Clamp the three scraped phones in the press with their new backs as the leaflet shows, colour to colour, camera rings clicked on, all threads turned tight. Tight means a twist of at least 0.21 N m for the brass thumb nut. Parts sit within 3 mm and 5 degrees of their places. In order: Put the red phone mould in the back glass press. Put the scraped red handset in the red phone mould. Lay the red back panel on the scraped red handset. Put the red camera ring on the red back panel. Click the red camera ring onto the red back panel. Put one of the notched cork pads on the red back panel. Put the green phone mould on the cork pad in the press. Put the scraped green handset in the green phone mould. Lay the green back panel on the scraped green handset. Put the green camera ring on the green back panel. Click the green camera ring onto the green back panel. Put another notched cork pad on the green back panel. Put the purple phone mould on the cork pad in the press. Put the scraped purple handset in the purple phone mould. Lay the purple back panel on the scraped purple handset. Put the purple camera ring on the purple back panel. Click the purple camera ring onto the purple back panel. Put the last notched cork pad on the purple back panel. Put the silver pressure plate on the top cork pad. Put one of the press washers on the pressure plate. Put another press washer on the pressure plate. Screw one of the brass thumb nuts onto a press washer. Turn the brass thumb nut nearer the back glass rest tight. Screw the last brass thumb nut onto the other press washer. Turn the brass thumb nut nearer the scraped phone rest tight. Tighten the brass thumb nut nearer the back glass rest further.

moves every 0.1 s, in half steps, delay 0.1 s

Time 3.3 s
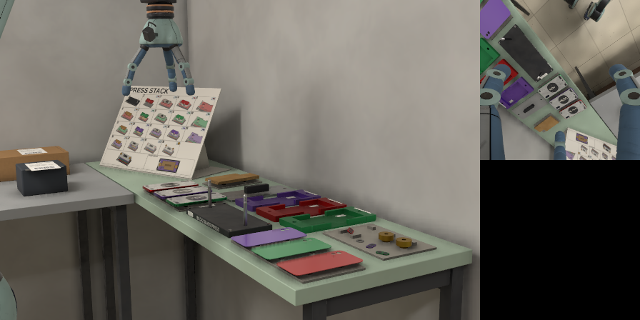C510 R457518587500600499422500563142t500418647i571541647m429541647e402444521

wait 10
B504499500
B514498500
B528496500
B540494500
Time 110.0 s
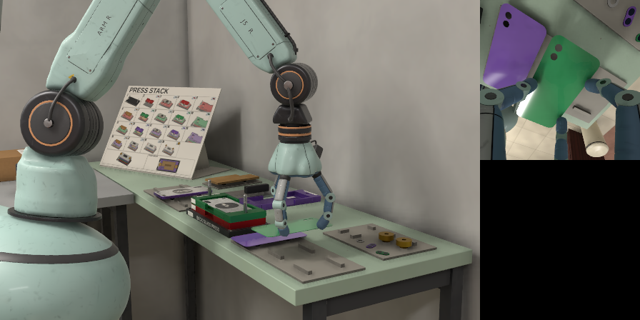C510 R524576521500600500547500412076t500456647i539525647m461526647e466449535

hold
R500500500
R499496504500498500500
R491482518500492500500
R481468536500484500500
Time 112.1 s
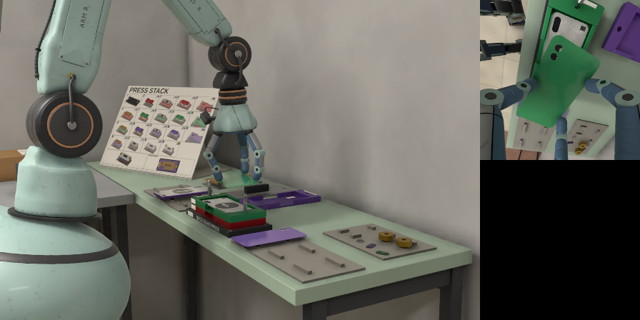C510 R497562574506600502594494534076t500456647i539525647m461526647e437439545

R485530529500484500500
R492544516500494500500
R498550506502498501500
R500546500
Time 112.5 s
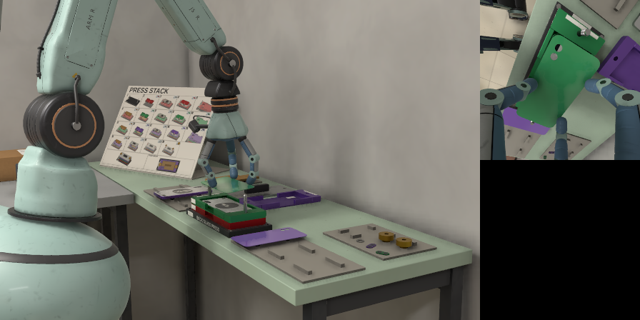C510 R493569581507600502588493546076t500456647i539525647m461526647e441441549

R500528500
R500512500
hold
hold
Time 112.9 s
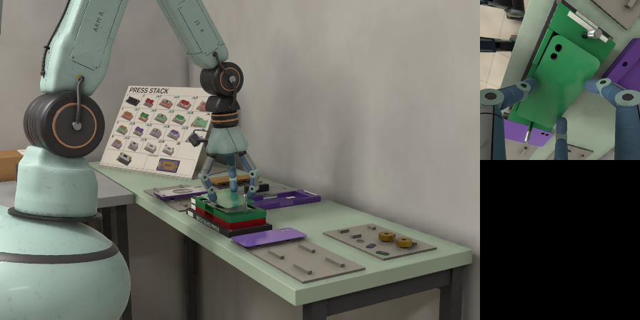C510 R493576581506600503588493547076t500456647i539525647m461526647e445443552

hold
R500506500501500498500
R500510500
R500512500
R500512500
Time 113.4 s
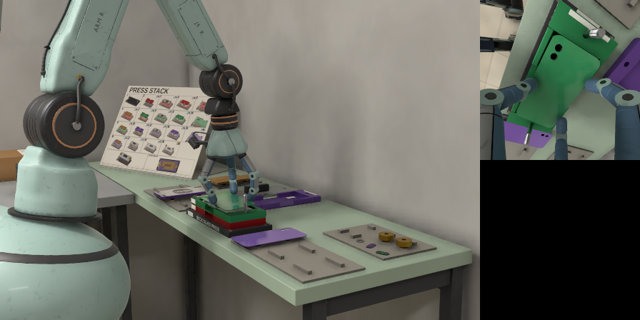C510 R493577581507600503588492547076t500456647i539525647m461526647e446443552

hold
hold
hold
Rt500504500i500497500m500497500
Rt500501500i499500500m500500501
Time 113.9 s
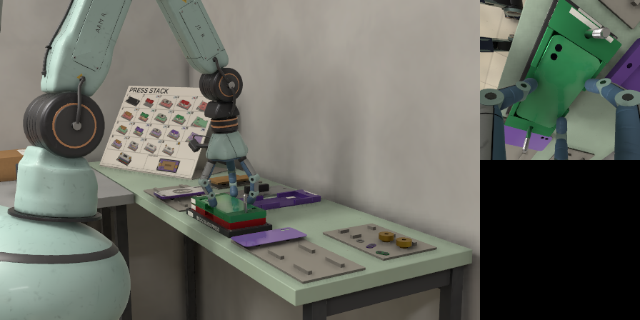C510 R493578581507600503588492547076t500456647i539525647m461526647e447444553

R500492500t500498500i502501500m498501500
R500480500t500495500i504502500m496502500
R500468500t500488500i510504500m491504500
R498460499i508503500m493502500
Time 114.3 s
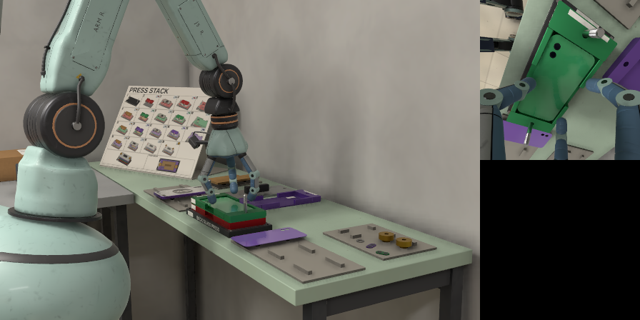C510 R493575581507600503588492547082t500452647i541527647m458527647e445443552

R498458499i506501500
R500464500m498500499
R502478501
hold
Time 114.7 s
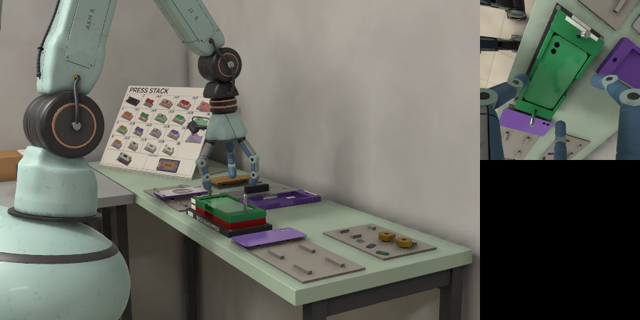C510 R493567581507600504588492547096t500444647i548528647m453529647e439440548

Rm499499500
hold
hold
hold
R506490494500502500500t500512500i491494500m511494500
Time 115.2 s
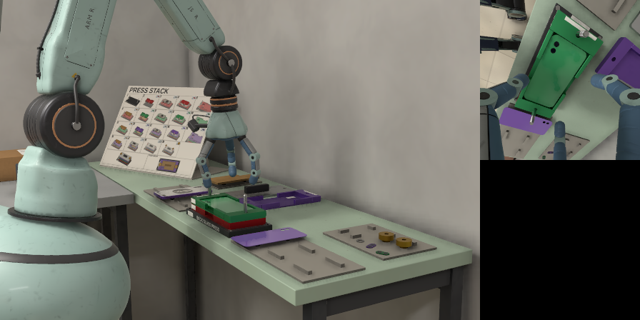C510 R493567581507600503588492547096t500444647i548528647m451528647e439440547

R519482483500504500500
R537484467499508502500i490494498m510494497
R556492450499512502500t500510492i490494491m510494490
R571498438499516502500t500511488i489494488m511494486
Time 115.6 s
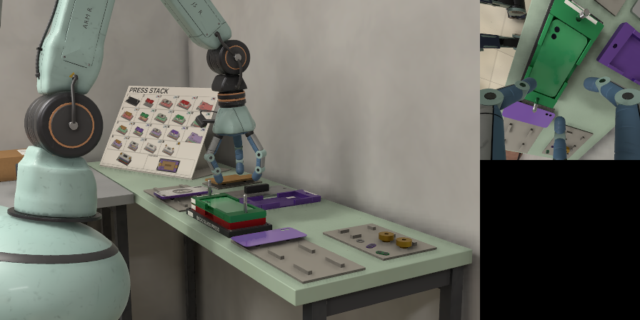C510 R499564576506600503590493543072t500456647i538522646m463521645e439440546

R580500431499520502500t500511487i490494488m510494489
R581502427499522502500t500510492i490495493m510495495
R581500427499524502500i491495497m510495499
R581500427499524502500i490494499m509495500
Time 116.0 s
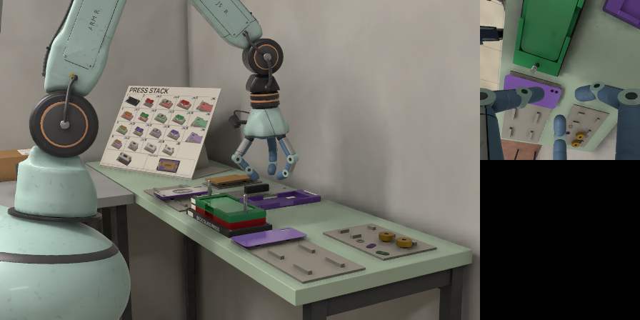C510 R516564561504600503596495529042t500470633i525514633m476514633e448443546

R583500428497524503500t500503500i496497500m504497500
R582500430497524503500t500505500i496497500m503498500
R581502429497524501500t500507500i497499500
R581508429499526502500t500505500m502499500
